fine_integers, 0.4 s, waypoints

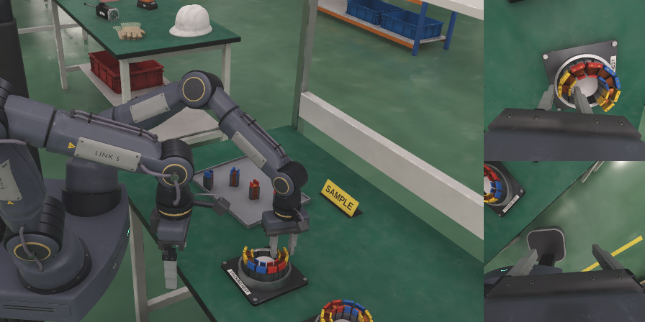R 361 -261 266, 0 0 -100, 0 -100 0, 110. L 587 23 71, 0 1 -100, -95 -32 0, 37. Base. Camera 501 -1064 980, -2 86 -51, 100 5 4
36107,-26131,26599,-31411,0,32,11000,58747,2290,7082,-25457,18301,81,3689,0,0,0

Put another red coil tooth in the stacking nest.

36113,-26126,26598,-31413,-1,50,11000,58733,2293,8543,-25463,18298,89,3689,4,-5,-1
